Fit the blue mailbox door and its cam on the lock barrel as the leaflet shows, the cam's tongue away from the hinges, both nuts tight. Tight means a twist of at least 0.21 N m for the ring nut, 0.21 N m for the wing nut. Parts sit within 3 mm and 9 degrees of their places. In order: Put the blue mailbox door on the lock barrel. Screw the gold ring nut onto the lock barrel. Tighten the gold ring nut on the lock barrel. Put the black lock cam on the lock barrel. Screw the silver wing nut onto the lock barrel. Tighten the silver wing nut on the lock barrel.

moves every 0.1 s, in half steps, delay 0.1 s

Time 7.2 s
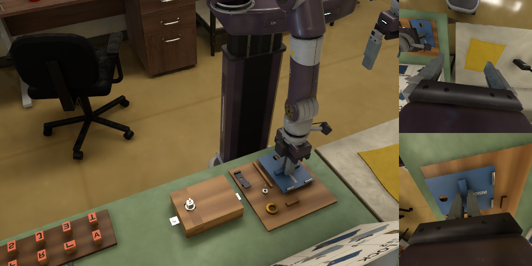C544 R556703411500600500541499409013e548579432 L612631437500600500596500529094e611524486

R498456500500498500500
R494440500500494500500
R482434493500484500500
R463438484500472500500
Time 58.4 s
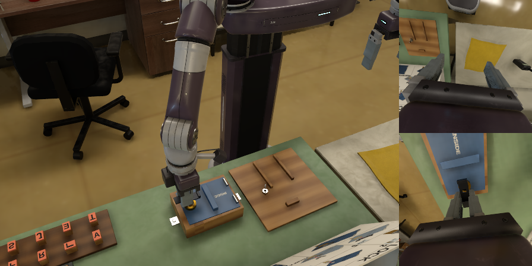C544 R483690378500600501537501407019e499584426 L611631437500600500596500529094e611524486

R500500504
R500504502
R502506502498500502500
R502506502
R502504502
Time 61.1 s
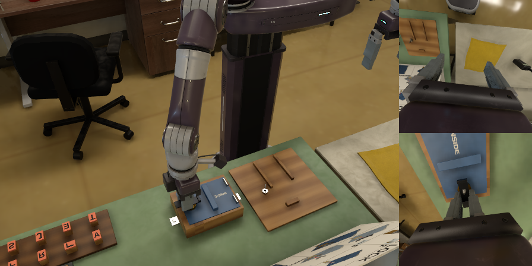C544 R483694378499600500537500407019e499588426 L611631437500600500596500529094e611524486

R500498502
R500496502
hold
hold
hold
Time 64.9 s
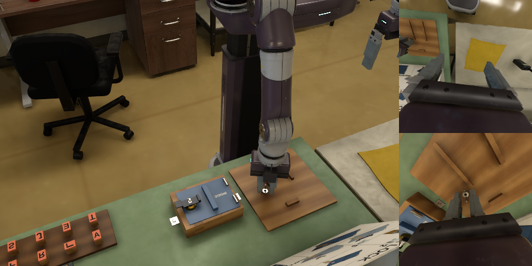C544 R538704395500600500599499487021e533585427 L612631437500600500596500529094e611524486

R500498502500500500500
hold
hold
hold
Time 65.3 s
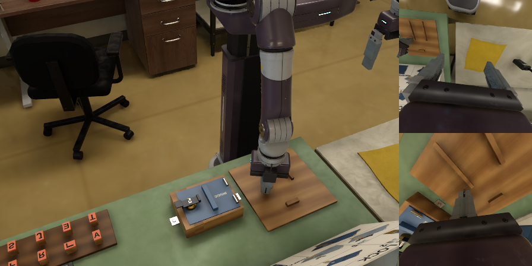C544 R538704395500600500599499487002e533585427 L612631437500600500596500529094e611524486

R500490502
R500478502
R500456502
R498436502500496500500
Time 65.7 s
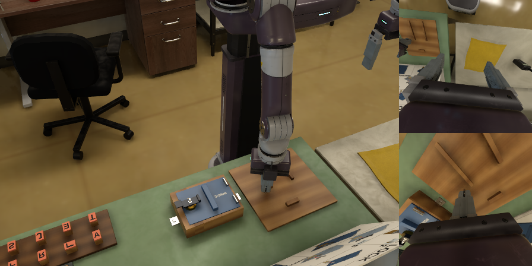C544 R538698395501600499599499487002e533580427 L612631437500600500596500529094e611524486

R490428498500482500500
R480432497502468500500
R466452492502446500500
R453472486500428500500
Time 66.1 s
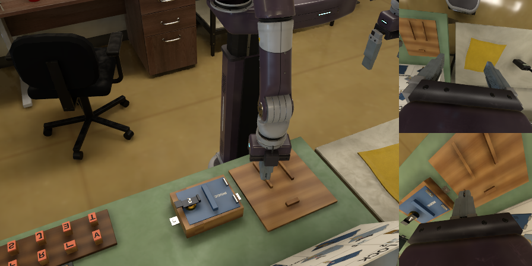C544 R532686393501600500598499519002e529569429 L612631437500600500596500529094e611524486

R445488484500416500500
R441494483500410500500
R441498483500408500500
R441498485498408500500
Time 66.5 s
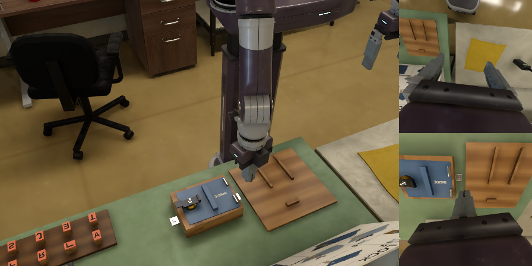C544 R519685389501600501565499576002e521569428 L612631437500600500596500529094e611524486

R441496483498408500500
R441498485498408500500
R441498485498408500500
R441498483498408500500
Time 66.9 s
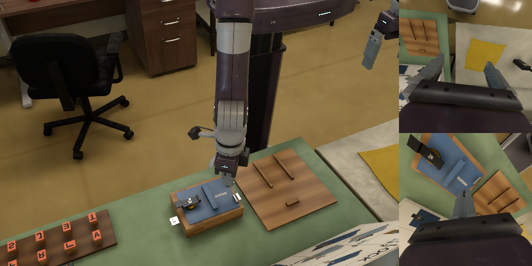C544 R508685386501600501509499600002e512572428 L611631437500600500596500529094e611524486

R441498483498406500500
R443498483498408500500
R443498485498410500500
R447498486498414500500
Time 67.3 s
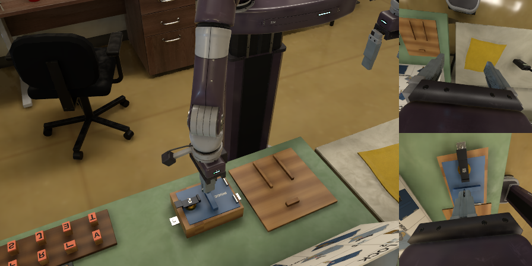C544 R493685382501600501437500577002e505576427 L611631437500600500596500529094e611524486

R455502488498428500500
R466506492498444500500
R480506495498466500500
R492504500500484500500
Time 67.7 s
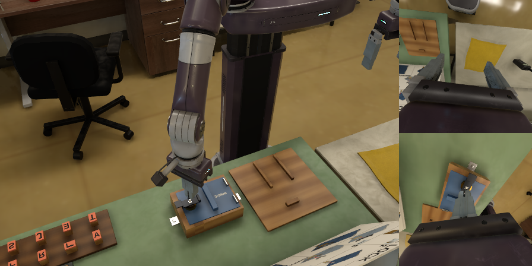C544 R486687380501600501414500550002e500580427 L611631437500600500596500529094e611524486

R498500500
hold
hold
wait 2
R502498504498500502500
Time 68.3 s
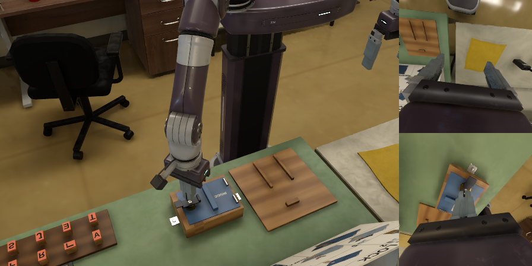C544 R486687380501600501413500549002e500581427 L611631437500600500596500529094e611524486

R502500504496500502500
R502502504496500502500
R502502502
R502502502
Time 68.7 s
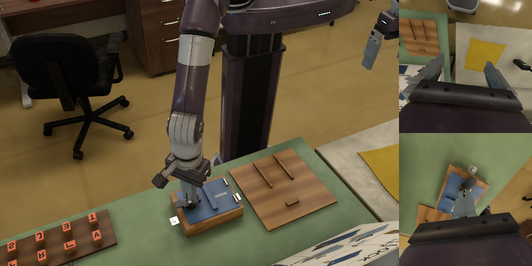C544 R486688380499600499413500549002e500580427 L611631437500600500596500529094e611524486

hold
R502500502
hold
hold
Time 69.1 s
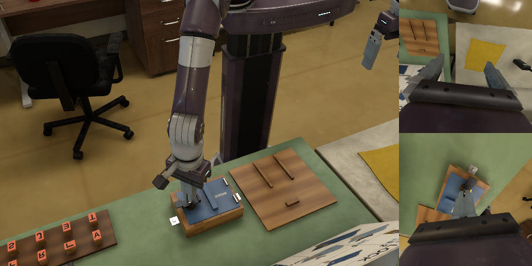C544 R486689380499600499413500549002e500581427 L611631437500600500596500529094e611524486

R500498504
hold
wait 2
R500498502
hold
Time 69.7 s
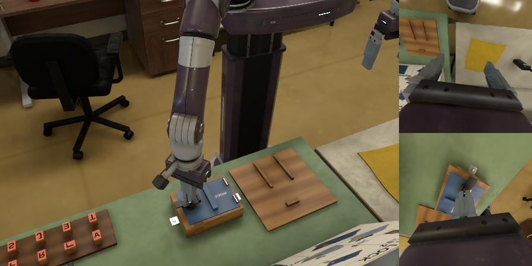C544 R486689380499600499413500549002e500581427 L611631437500600500596500529094e611524486

hold
R502500502
R502502502
R502504504
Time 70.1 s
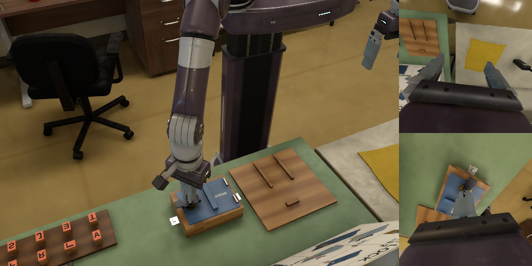C544 R486689380499600499413500549002e500582427 L611631437500600500596500529094e611524486

R502504504
hold
hold
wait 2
R502498504500550500500
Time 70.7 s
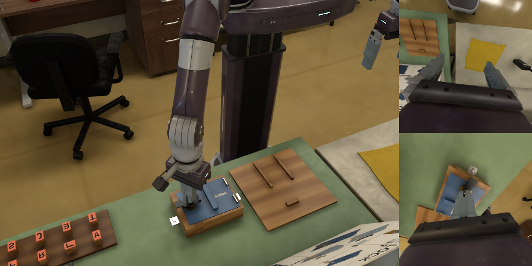C544 R486690380499600499413500549002e500582427 L611631437500600500596500529094e611524486

R502498504500598500500
R502498504500616502500
R502498504500618502500
R502498504500618502500
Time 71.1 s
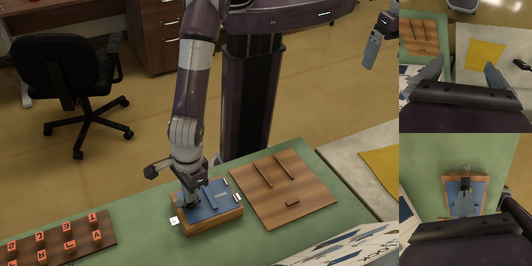C544 R486690380499600499465500594002e500582427 L611631437500600500596500529094e611524486

R502498504500618502500
R502498504500618502500
R502498504502618502500
R502498504502618502500
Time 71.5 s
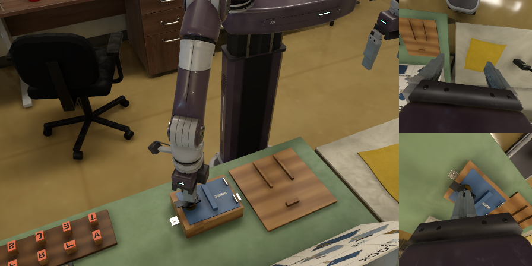C544 R486690379499600500551501586002e500583427 L611631437500600500596500529094e611524486

R502498504502616502500
R502498504502616502500
R502498504502618500500
R502498504502618500500
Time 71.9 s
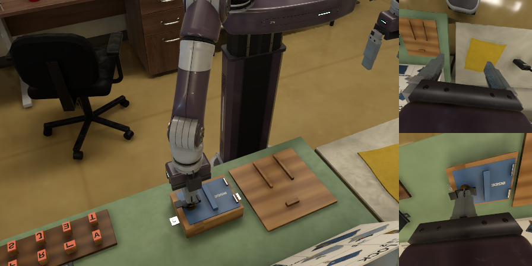C544 R486690379499600501600500504002e500583427 L611631437500600500596500529094e611524486

R502498504502618500500
R502498504502618500500
R502498504502618500500
R502498504502618498500
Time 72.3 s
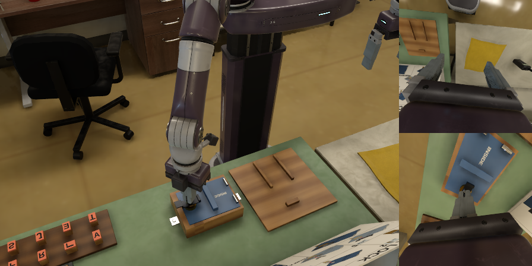C544 R486690379500600501566501424002e500583427 L611631437500600500596500529094e611524486

R502498504500618498500
R502498504500618500500
R502498504502618500500
R502498504500618500500
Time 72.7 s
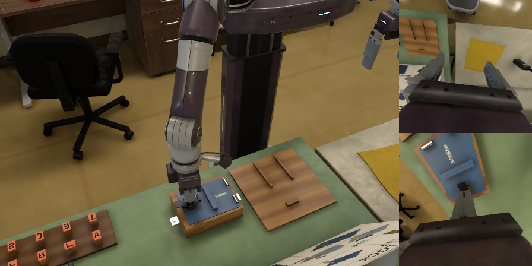C544 R486690380501600500482500402002e500583427 L611631437500600500596500529094e611524486

R502498504500618500500
R502498504500618500500
R502498504500618500500
R502498504500618500500
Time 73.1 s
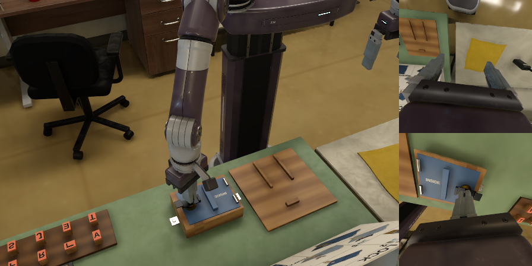C544 R486690380501600498412500452002e500582427 L611631437500600500596500529094e611524486

R502498504502608502537
R502498504502568502500
R502498502500524500500
hold
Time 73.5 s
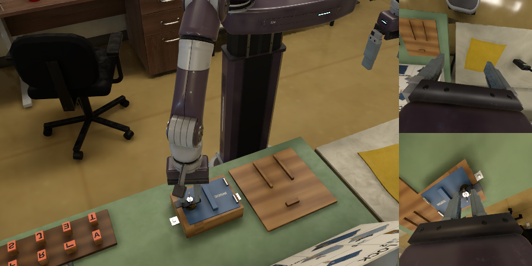C544 R486690380500600499400500503039e500582427 L611631437500600500596500529094e611524486

R500498502500490500500
R500498502500450500500
R502496502498406500500
R502496502498386500500
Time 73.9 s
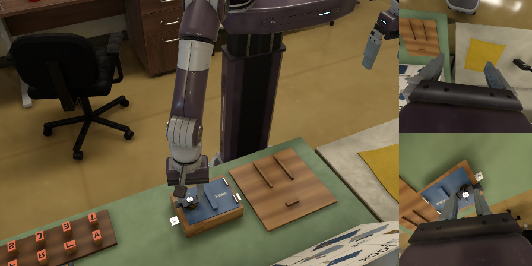C544 R486690380501600499406500467039e500583427 L611631437500600500596500529094e611524486

R502496502500382498500
R502498502500382498500
R500498502500382498500
R500498504500382500500
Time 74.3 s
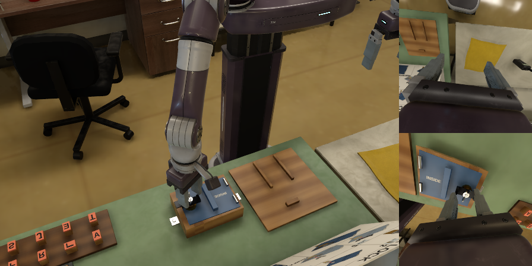C544 R486690380502600500456501410039e500584427 L611631437500600500596500529094e611524486

R502498504498382500500
R502498504498380498500
R500496502500380498500
R500496502500382500500
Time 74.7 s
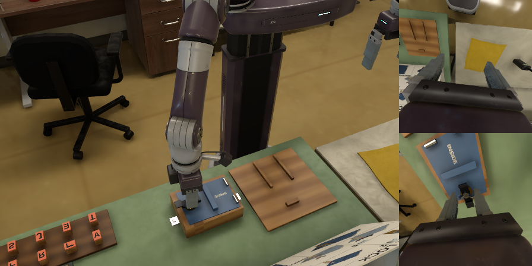C544 R486690380501600501553500415039e500584427 L612631437500600500596500529094e611524486

R502498502500382500500
R502498504500382500500
R500498504500382498500
R500498502500382498500e500496494 Le500504498
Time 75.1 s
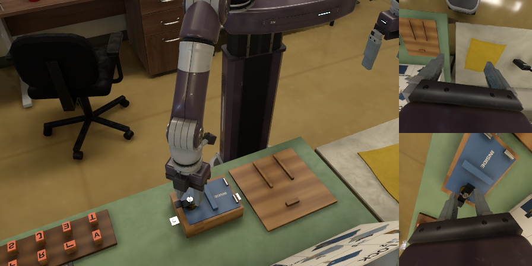C544 R486691380500600502599500489039e500584427 L611631437500600500596500529094e611524486

R500498502498382500500
R500498504498382500500
R500496502500382500500
R500496502500382500500
